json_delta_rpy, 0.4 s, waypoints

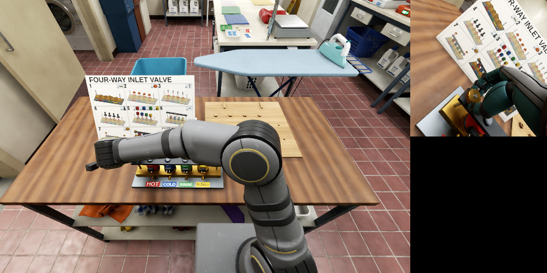R 358 406 968, 3 1 -100, 99 15 3, 19, tips 9 23 104, 22 55 106, 5 54 105. Base. Camera 17 160 1480, 65 0 -76, 1 -100 0

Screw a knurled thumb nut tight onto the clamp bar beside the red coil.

{"arm": {"position": {"x": -1.6, "y": 2.1, "z": 0.3}, "rotation": {"roll": -0.5, "pitch": -0.6, "yaw": -24.5}, "grip": 0.05, "thumb": {"thumb_x": 11.0, "thumb_y": 24.0, "thumb_z": -9.0}, "index": {"index_x": -3.2, "index_y": -13.3, "index_z": -4.2}, "middle": {"middle_x": 0.3, "middle_y": -9.5, "middle_z": -4.5}}, "base": {"forward": 0.2, "left": 0.2, "turn_left": 0.0}}
